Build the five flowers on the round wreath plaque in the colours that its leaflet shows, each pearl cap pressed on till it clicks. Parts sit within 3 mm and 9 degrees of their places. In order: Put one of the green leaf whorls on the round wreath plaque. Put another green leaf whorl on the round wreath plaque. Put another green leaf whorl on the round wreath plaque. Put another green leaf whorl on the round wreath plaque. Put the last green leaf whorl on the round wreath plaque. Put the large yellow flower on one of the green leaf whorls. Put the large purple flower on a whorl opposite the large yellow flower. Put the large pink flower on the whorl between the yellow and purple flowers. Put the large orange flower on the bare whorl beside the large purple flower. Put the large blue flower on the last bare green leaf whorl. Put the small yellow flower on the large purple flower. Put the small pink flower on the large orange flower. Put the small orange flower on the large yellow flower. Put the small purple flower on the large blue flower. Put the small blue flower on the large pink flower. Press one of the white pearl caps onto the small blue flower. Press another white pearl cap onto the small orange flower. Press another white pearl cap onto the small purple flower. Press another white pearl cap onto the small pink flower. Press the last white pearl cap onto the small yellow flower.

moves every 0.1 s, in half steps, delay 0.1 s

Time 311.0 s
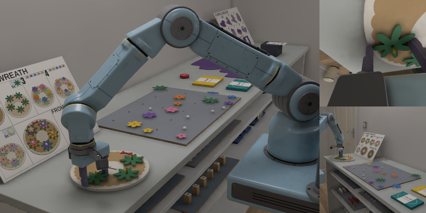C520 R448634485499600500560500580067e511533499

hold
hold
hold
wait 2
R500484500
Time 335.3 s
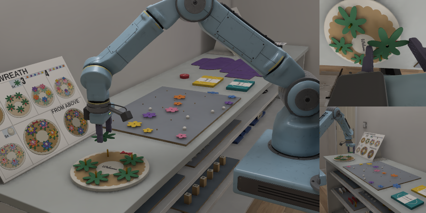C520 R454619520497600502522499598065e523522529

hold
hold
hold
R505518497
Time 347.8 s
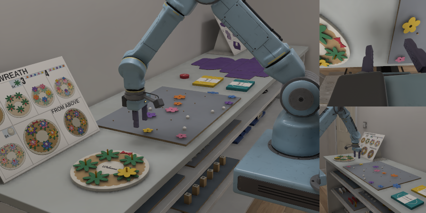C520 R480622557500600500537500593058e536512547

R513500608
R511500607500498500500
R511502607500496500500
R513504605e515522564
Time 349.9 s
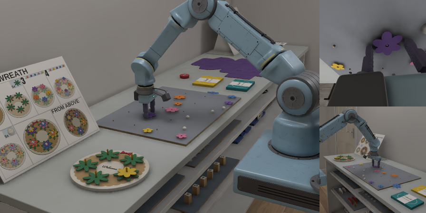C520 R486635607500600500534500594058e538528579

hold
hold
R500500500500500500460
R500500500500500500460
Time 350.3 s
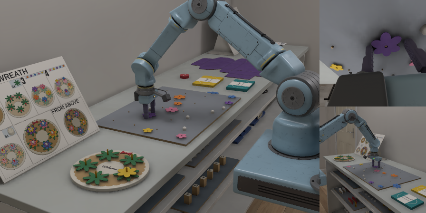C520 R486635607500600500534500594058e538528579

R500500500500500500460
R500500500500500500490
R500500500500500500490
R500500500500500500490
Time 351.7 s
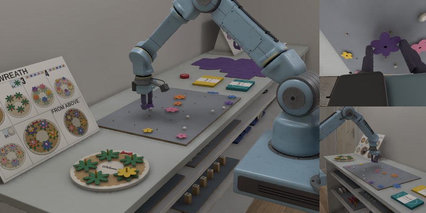C520 R484622602500600501535500594049e541522574

R464488401498502499500
R464496399500504500500
R462500400
R461500399500502500500
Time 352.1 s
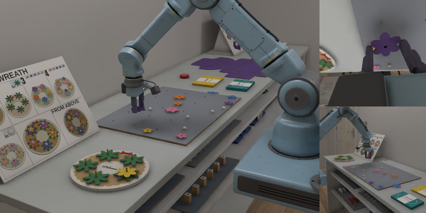C520 R476620581500600501537500593049e537518563

R462500397500502500500
R462500397500502500500
R464500399500502500500
R462502400500502500500
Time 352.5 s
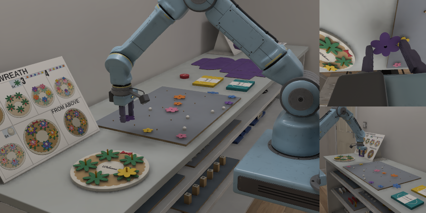C520 R467620559500600501538499592049e531518550

R462502400500504500500
R461500399
R462498400
R464500404500502500500
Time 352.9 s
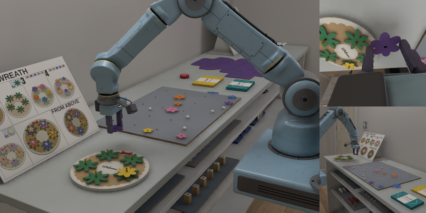C520 R459620537500600501540499592049e525520538

R472502423
R482500446
R490500474
hold
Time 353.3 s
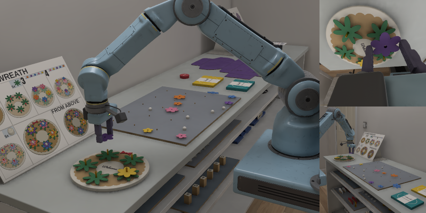C520 R453620522500600501541499591049e521524528

hold
R502500501
R503502500
R507514498
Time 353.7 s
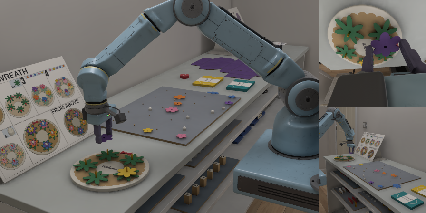C520 R453620522500600501541499591049e521524528

R511526496
R509530495
R507528498
R503524500
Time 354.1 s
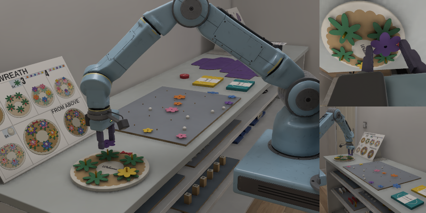C520 R455625521500600501541499591049e520525527

R500520500
R500518500
R500520500e491512508
R500520500
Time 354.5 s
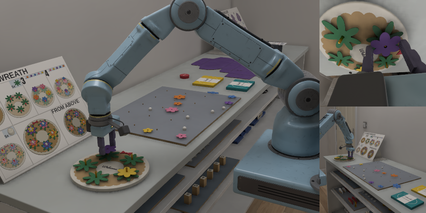C520 R455630521500600501541499591049e519527527

R500518500
R500510500
hold
hold
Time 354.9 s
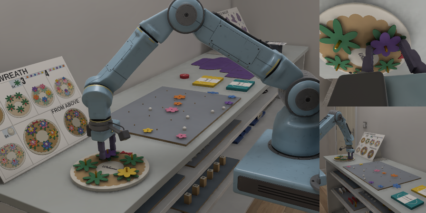C520 R455633521500600501541499591049e517529528

hold
R500500497500500500510
R498500496500500500509
hold
hold
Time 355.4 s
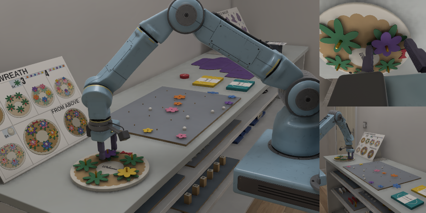C520 R455633521500600501541499591058e517529528

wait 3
R500484500
R502468504
R513454526
R527454550
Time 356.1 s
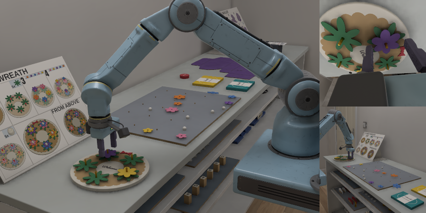C520 R455629521500600501541499591058e519528528

R539466573498498499500
R546484586
R548496593500498500500
R548498593500496500500
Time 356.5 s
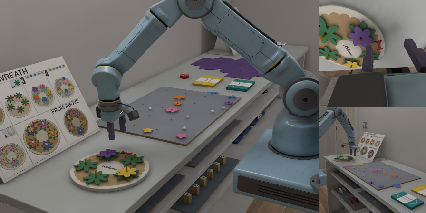C520 R463622535500600500540500592058e526520537

R548500593
R548500596500498500500
R548500593500496500500
R548500593
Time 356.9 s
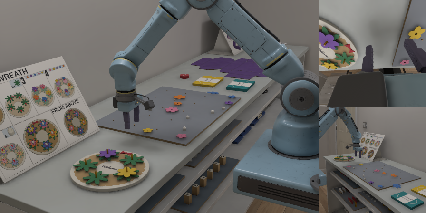C520 R474622555500600500538500592058e533515548

R548500593500498500500
R550498594500498500500
R549500591500496500500
R548500593
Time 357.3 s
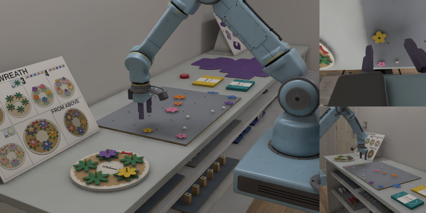C520 R484622576500600500536500593058e540513560

R548500593500496500500
R548500593
R548502593500498500500
R547504592500498500500
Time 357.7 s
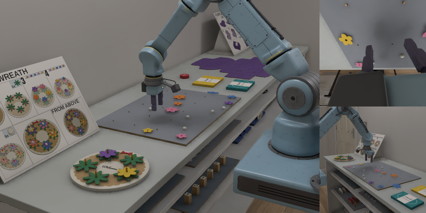C520 R495622596500600500534500594058e547513571

R547510592
R544514585502498501500
R535518565
R521520540500498500500
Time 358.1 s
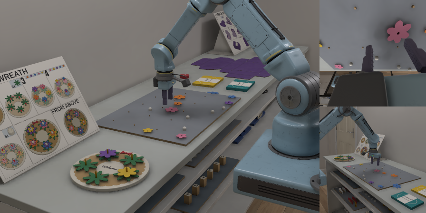C520 R505624615500600500532500595058e553516581

R507514516
R503506505
hold
R500500500
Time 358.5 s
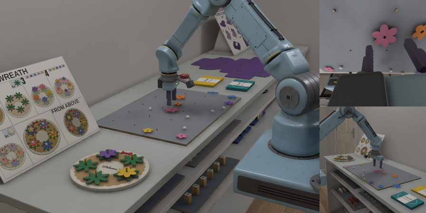C520 R508627620500600500531501595058e555519585

R498502499
R498516499
R500530497500502500500
R500534497
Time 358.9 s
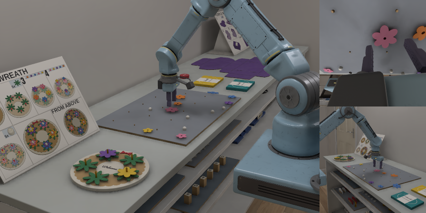C520 R508629620500600500531500595058e554520585

R501528498
R500520500
R500514500
R500508503
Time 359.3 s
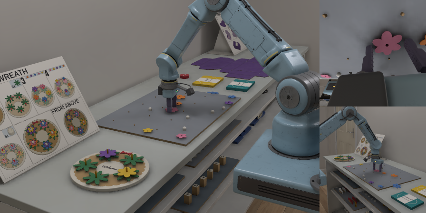C520 R508634620500600500532500595058e552523587

R502502504
R502500504
hold
R500500500500500500460
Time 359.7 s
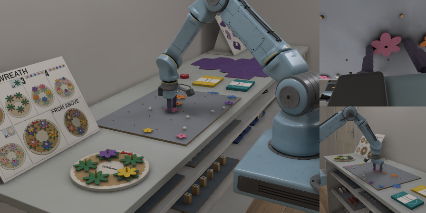C520 R508635621500600500532500595058e552523588

R500500500500500500460
R500500500500500500460
R500500500500500500460
R500500500500500500490
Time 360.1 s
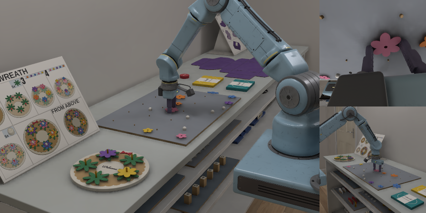C520 R508635621500600500532500595050e552524588

R500500500500500500490
R500500500500500500490
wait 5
R500484500
R500466497
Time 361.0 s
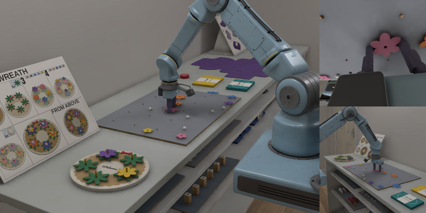C520 R508635621500600500532500595049e552524588

R494444482
R487434462500502500500
R479444434e505458453
R472466413e493466451
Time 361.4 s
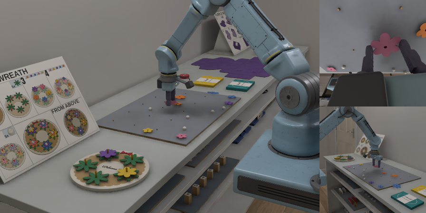C520 R507625617500600500533500595049e554517582

R467488404500502497500e482476449
R467496398e476484447
R467500398500502500500e474486446
R468500400
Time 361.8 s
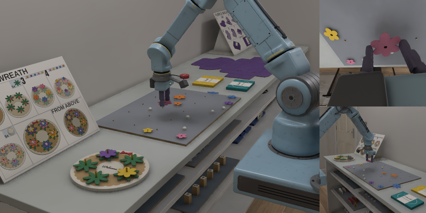C520 R500620597500600500534500594049e551511571

R468500400500504500500
R467500398
R467500398500502500500
R467500398499502502500
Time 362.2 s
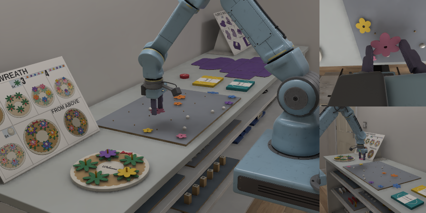C520 R493620575500600501536499593049e545508559

R468500400499504502500
R468500400
R467500398500502500500
R467500398500502500500
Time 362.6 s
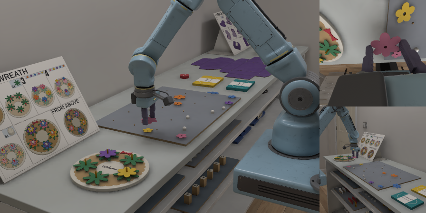C520 R486620553499600500538500592049e540508547

R468500400
R468502400500502500500
R467500401
R469500405500502500500
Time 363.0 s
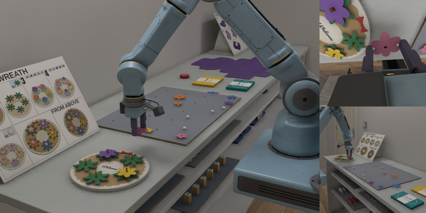C520 R479620531499600501540500592049e535510534

R476500424
R483500448
R490500474
hold
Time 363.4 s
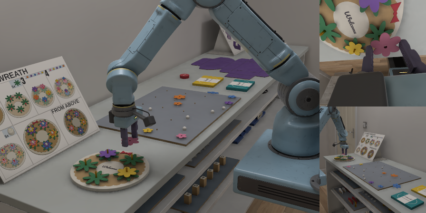C520 R473620514499600501540500591049e531513525

hold
hold
R500500500500502500500
hold
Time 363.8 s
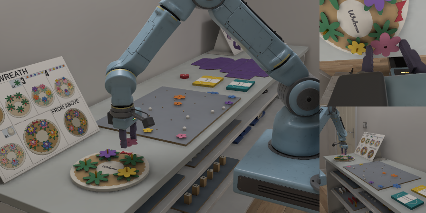C520 R473620513499600501541500591049e531513524

R504508498
R511526496
R512536494
R508534496
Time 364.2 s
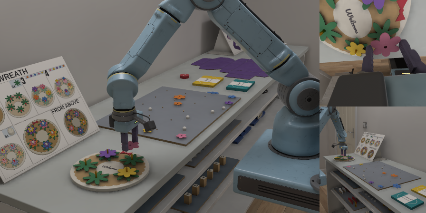C520 R474624513499600501541500591049e530514524

R501526498
R500524500
R500524500
R500522500
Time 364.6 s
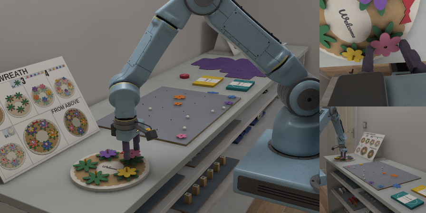C520 R475630512499600501541500591049e527517523

R500518500
hold
hold
hold
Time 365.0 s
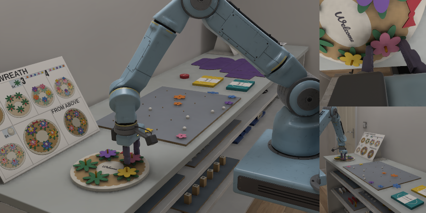C520 R475633512499600501541500591049e526519523

hold
R498500499500500500510
R498500496500500500509
hold
hold
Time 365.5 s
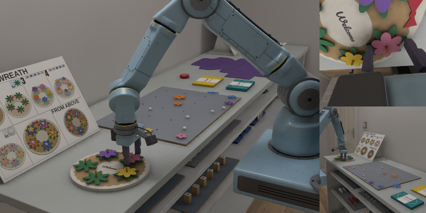C520 R474633512499600501541500591058e526519522

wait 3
R500484500
R502466507
R510452532500498500500
R519452562500494500500
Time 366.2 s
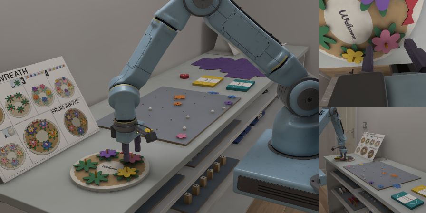C520 R474629512499600501541500591058e527517523

R526466585500490500500
R532486598498488499500
R533498606498486499500
R534500607500486500500
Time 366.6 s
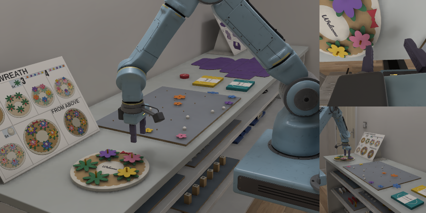C520 R480622529499600500535500594058e535510534

R534500605502484501500e527492568
R534500605500484500500
R533500606500482500500
R531500605500482500500
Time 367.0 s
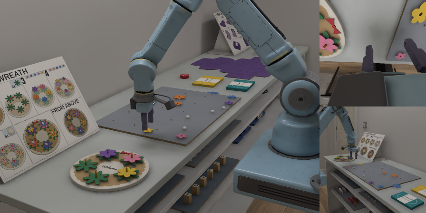C520 R487622552499600500524500597058e540509549

R534500605501482498500
R534500605501482498500
R534500605500482500500
R533500606500480500500
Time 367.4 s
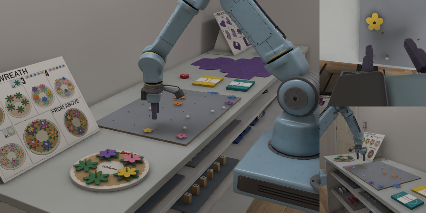C520 R495622575500600500510500600058e547509562

R533500606500480500500
R534500605500482500500
R535500606500482500500
R534500607502482501500
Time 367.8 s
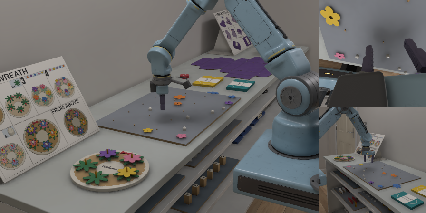C520 R502622598500600500495500600058e554512575

R533500606502482501500
R532500603500482500500
R535500606500482500500
R534500607500482500500
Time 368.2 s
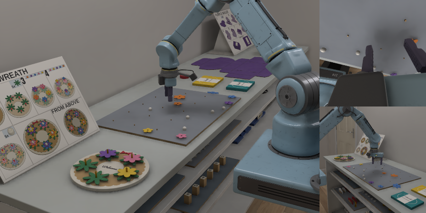C520 R510622620500600500481500598058e561517587

R532502603500484500500
R532504603500486500500
R532508603502488501500
R532514600502488501500
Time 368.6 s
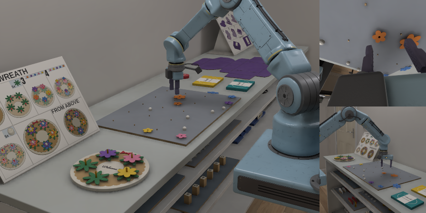C520 R517622643500600499469501595058e567525598

R525522574500490500500
R516524547
R506514521
R502504507
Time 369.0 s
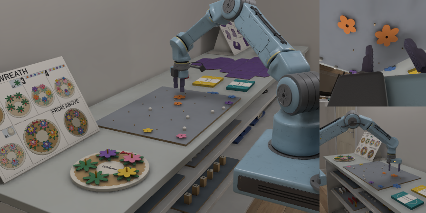C520 R522626660500600499463501593058e569535607

hold
hold
R498516499
R500532497
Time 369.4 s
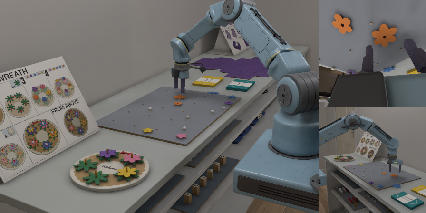C520 R523627661500600500463500593058e569535607

R500536497
R500526500
R500520500500502500500
R500516500
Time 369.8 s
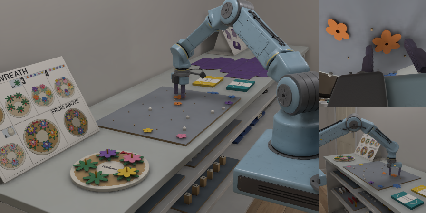C520 R523634660500600500463500593058e568539609

R499508502
R499502504
hold
hold
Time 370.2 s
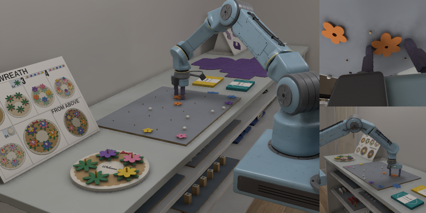C520 R523635661500600500464500593058e568540609

R500498500500500500460
R500500500500500500460
R500500500500500500460
R500500500500500500490
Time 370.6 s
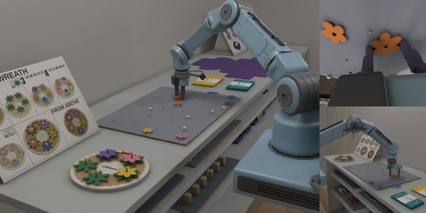C520 R523635661500600500464500593050e568540609

R500500500500500500490
R500500500500500500490
hold
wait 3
R498484499
